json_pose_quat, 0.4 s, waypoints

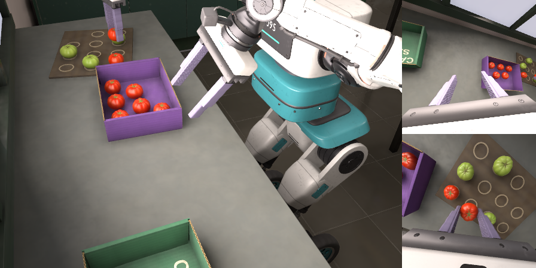R 501 -431 86, 0 0 -100, 22 -98 0, 51. L 482 222 224, 46 -32 -83, 10 -91 41, 75. Base. Camera 714 852 673, -30 -71 -63, -92 39 0
{"right": {"position": [0.501, -0.431, 0.086], "rotation": [0.002, -0.994, -0.109, -0.002], "gripper": 0.051}, "left": {"position": [0.482, 0.222, 0.224], "rotation": [0.191, 0.951, 0.098, 0.222], "gripper": 0.075}, "base": [0.000, 0.000, 0.000]}

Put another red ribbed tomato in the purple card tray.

{"right": {"position": [0.482, -0.273, 0.109], "rotation": [0.001, -0.994, -0.109, -0.001], "gripper": 0.050}, "left": {"position": [0.481, 0.222, 0.224]}}
